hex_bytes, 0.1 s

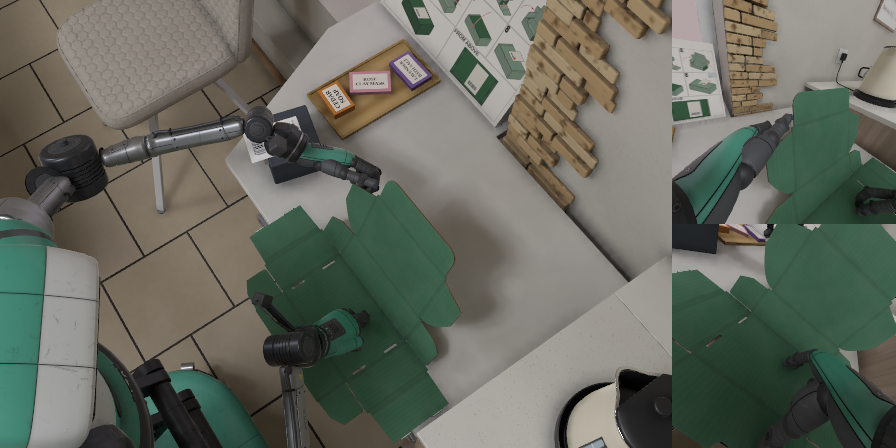R -68 1300 373, -8 100 -3, 78 8 62, 96, tips 15 -13 123, 24 105 124, 7 111 124, -10 41 66, -21 39 60. L -29 1189 594, 29 69 -66, -94 8 -32, 0, tips 65 -96 80, 23 -81 105, 5 -84 111, -13 -78 106, -32 -68 91. Base. Camera 2041, -4 90 42, 100 5 0

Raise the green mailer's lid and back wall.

80280280A7E38338000EA8008008008008008008007F08058008008008008008008679168117A2820885FFF800800800800800800800800800800800800800800800800800800
